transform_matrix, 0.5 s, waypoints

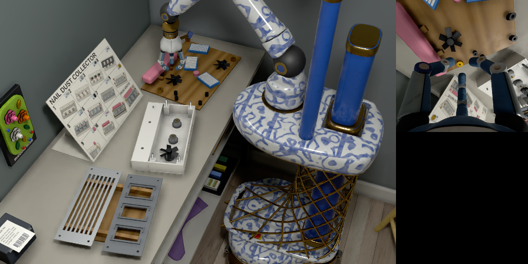R 553 -101 129, 1 -1 -100, -45 90 -1, 32, tips 0 -24 146, 21 12 147, -21 12 146. Base. Camera -214 1438 1462, 28 -65 -71, -92 -38 -1
matrix: -0.895 -0.446 0.014 0.553 -0.446 0.895 -0.009 -0.101 -0.008 -0.014 -1.000 0.129; gripper: 0.032; thumb: 0.000 -0.024 0.146; index: 0.021 0.012 0.147; middle: -0.021 0.012 0.146
base: 0.000 0.000 0.000

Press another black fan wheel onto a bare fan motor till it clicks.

matrix: -0.879 -0.476 0.014 0.570 -0.476 0.879 -0.018 -0.140 -0.004 -0.022 -1.000 0.066; thumb: 0.000 -0.025 0.146; index: 0.020 0.012 0.146; middle: -0.020 0.012 0.146
